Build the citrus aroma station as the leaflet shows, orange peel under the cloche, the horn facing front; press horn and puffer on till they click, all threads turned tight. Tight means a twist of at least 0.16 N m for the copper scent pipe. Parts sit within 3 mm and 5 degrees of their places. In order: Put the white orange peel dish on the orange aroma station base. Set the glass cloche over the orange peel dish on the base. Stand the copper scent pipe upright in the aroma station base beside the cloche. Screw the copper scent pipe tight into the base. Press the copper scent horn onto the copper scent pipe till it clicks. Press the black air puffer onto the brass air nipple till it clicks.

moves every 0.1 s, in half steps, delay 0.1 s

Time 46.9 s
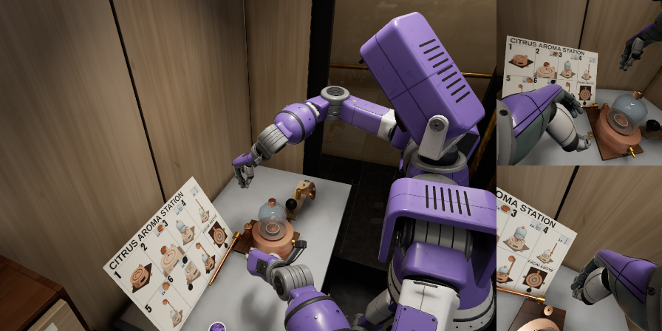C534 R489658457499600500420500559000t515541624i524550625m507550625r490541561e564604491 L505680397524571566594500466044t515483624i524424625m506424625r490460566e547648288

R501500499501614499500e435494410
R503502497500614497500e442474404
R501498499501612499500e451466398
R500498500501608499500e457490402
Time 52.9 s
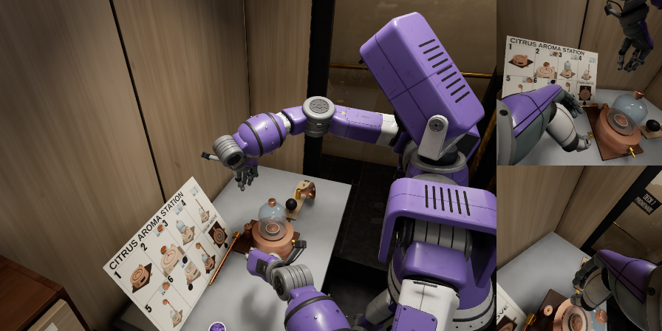C534 R489658458500600500537500593019t514529624i524562625m506564625r490541566e547599463 L505680397524571566594500466044t515483624i524424625m506424625r490460566e547648288

R501502499500390500500
R500502500499386499500
R500500500499390499500
R500498500500390500500
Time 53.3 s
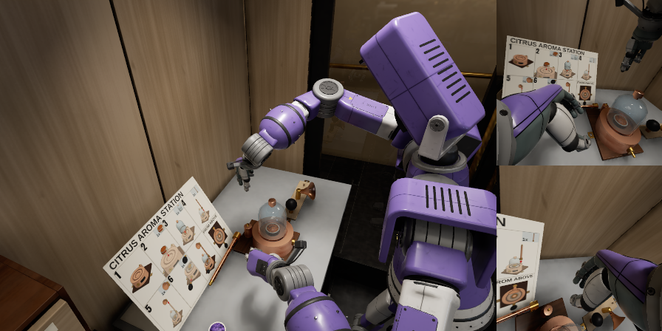C534 R489659457500600501468499595020t515529624i524564626m506564625r490541566e557593479 L505680397524571566594500466044t515483624i524424625m506424625r490460566e547648288

R500498500500390500500e569504573
R501500501499392499500
R501500501497396500500e555514552
R499502501497402500500
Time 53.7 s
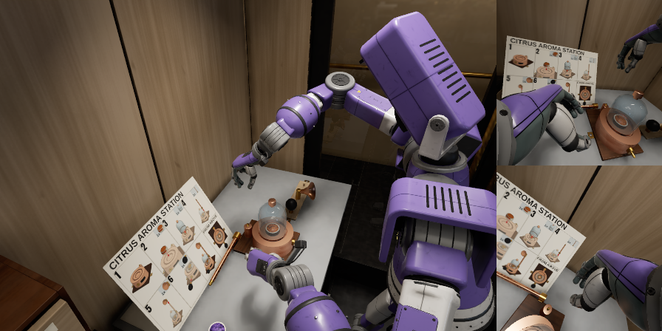C534 R489658457500600502406500534020t515529624i524564625m506564625r490541566e571593494 L505680397524571566594500466044t515483624i524424625m506424625r490460566e547648288

R497500503499412501500
R497498503499418501500
R499500501499422499500t500505500i500494500m500495500
R497500500499418499500e487566501
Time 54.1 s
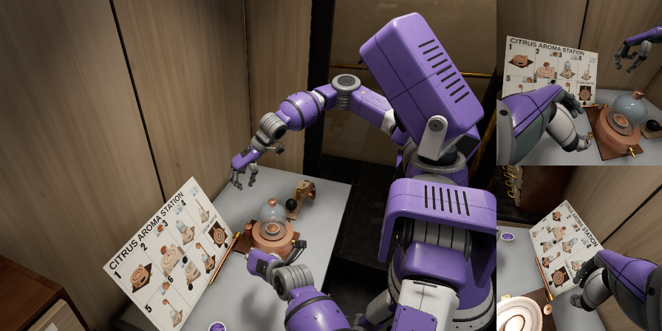C534 R489658457500600501405500470020t515529624i524564625m506564625r490541566e577598500 L505680397524571566594500466044t515483624i524424625m506424625r490460566e547648288

R497500500499418499500t500505500i500494500m500495500e475584490
R500504503499408499500t500504500i499494500m500495500
R501504501500398500500t500504500i500494500m500495500
R500500497499422501500t500504500i500494500m500495500
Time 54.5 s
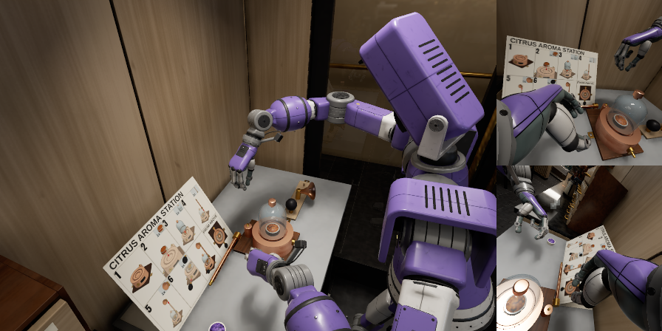C534 R489658458500600501438501421008t515535624i524557626m506558625r490541566e572612498 L505680397524571566594500466044t515483624i524424625m506424625r490460566e547648288

Rt500504500i500495499m500495500
R500500500501492499500t500504500m500495500
Rt500504500m500497500
Rt500504499i499498500m500498499
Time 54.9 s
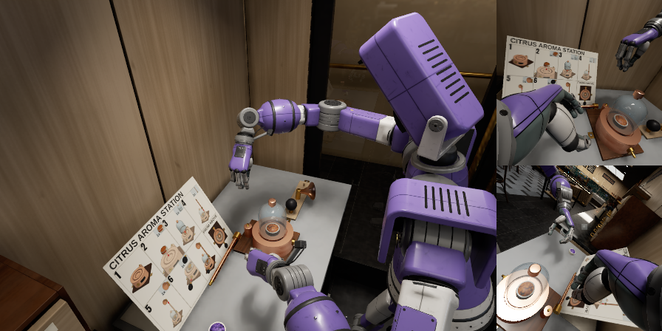C534 R489658457500600500469500405000t515540624i524551625m506552625r490541566e565615493 L505680397524571566594500466044t515483624i524424625m506424625r490460566e547648288

Rt501511496i498494498m499495497r500500498
Rt501515494i498492497m499493496r500500497
R500500500500516500500t500506498i499497499m500497499
R500500500501554501500t500502499i500499499m500499500r500500497
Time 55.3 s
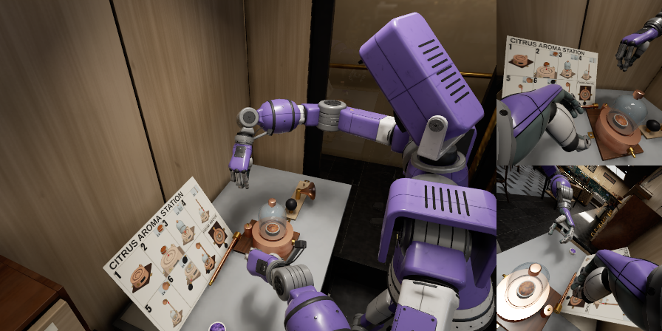C534 R489658457500600500469500405000t515543624i524550625m506550624r490541564e565615492 L505680397524571566594500466044t515483624i524424625m506424625r490460566e547648288

R501500501501586501500i499498499r500500497
R501498501499598501500
R501498499499594501500r499501499
R500500497499590501500
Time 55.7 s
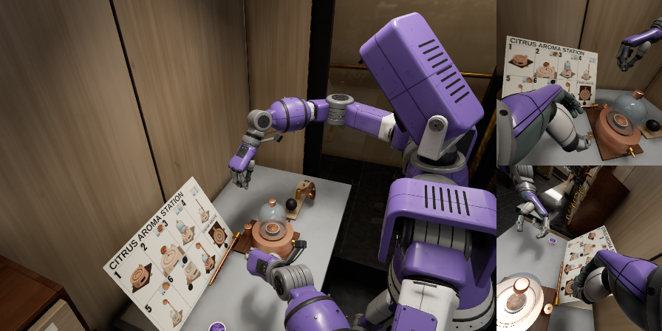C534 R489658458500600501427501432000t515541624i524550625m506550625r490541560e574612500 L506680397524571566594500466044t515483624i524424625m506424625r490460566e547648288

R499500499499588501500e508484503
R500500500499592501500
R500500500500598500500
R499500499500606500500
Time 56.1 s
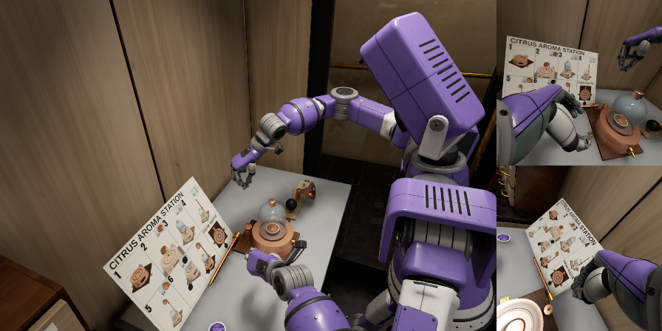C534 R489658458500600500401500490000t515541624i524550625m506550625r489542560e576608501 L505680397524571566594500466044t515483624i524424625m506424625r490460566e547648288

R499498499501608501500
R499500499501608501500
R500500500500608500500e431486433
R500500500501606499500
